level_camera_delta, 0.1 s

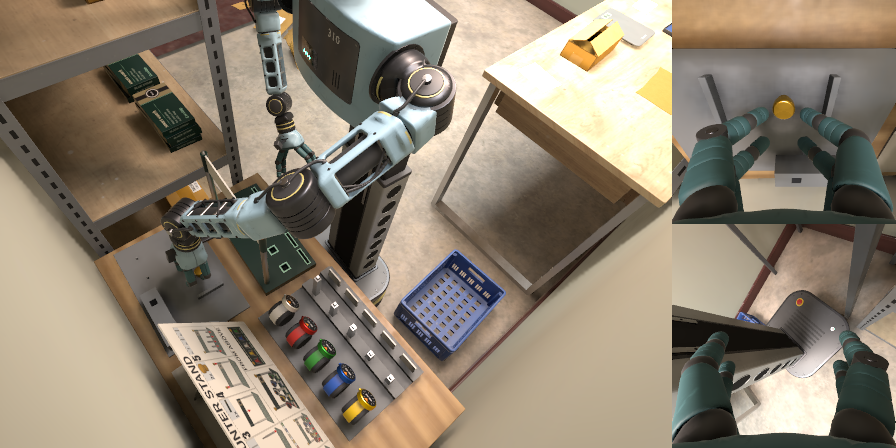R -25 1118 895, 30 79 -53, -88 45 17, 112, tips 19 -66 131, 19 66 131, -19 66 131, -19 -66 131. L -269 984 451, -11 99 -8, 59 0 -81, 32, tips 18 24 131, 19 -24 131, -19 -24 131, -19 24 131. Base. Camera 1880, 8 85 52, 100 -9 0

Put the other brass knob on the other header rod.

R500500500500500500500t500500500i500500500m500500500r500500500 L498513499500501501491t500496500i500505500m500504500r500496500
